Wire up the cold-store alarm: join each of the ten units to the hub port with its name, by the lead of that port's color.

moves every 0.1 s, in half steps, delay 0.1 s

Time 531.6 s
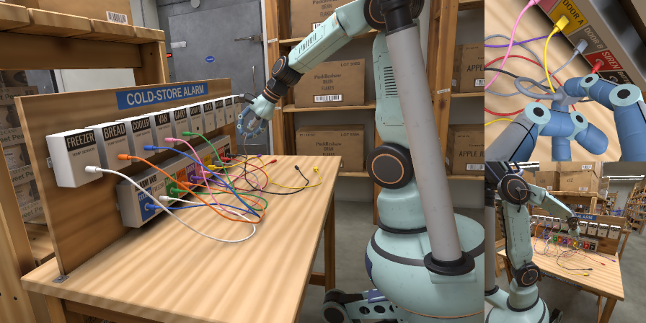C514 R496544520439576521510481598019t500528602i512500642m488501642e588466447

R466476439487476527500
R466476443487476527500
R467480452487478527500
R469482458488478529500
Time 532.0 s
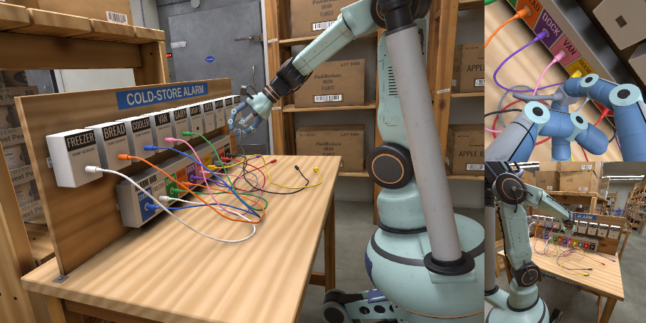C514 R489538506422563503496491599019t500528602i512500642m488501642e591466444

R471486469488478529500
R474488481488478526500
R476492492487478527500
R479496504488478529500
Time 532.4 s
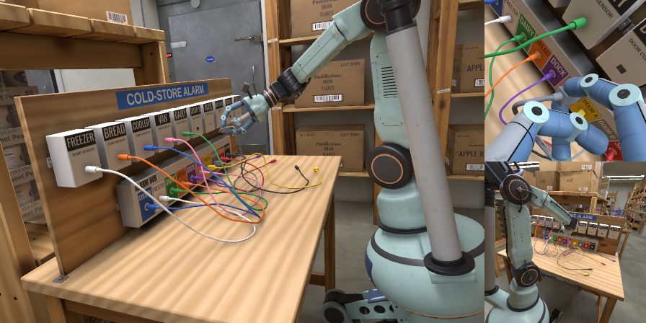C514 R483534500412545485481497598019t500528602i512500642m488501642e587466448

R483500518488478529500
R485502533488478529500
R489506547489478528500
R492512559489478528500
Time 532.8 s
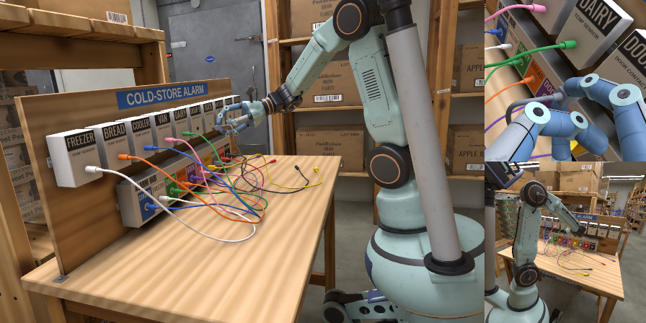C514 R479534504409524467466500594019t500528602i512500642m488501642e575468461

R498514568490480525500
R500514568491484523500
R502512556492488517500
R502510541495492510500
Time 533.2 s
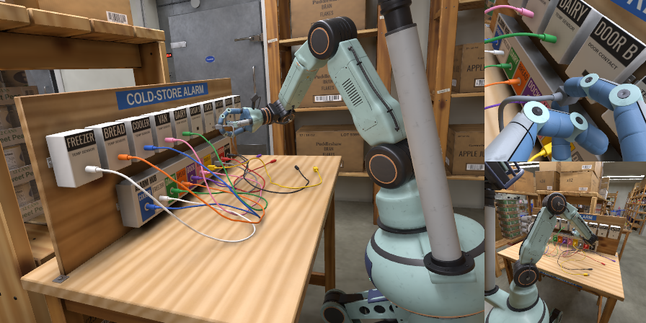C514 R479536518412505453453499588019t500528602i512500642m488501642e563477483

R502506522
R500502504499500503500
hold
hold
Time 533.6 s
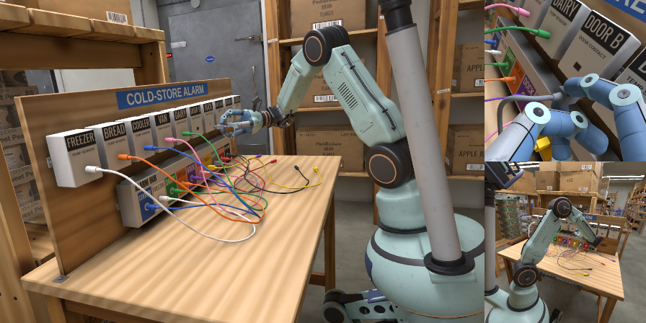C514 R479537522413501451451498587019t500528602i512500642m488501642e561481490

R487498487
R474496474500502500500
R467496462500504500500
R463494460500504500500
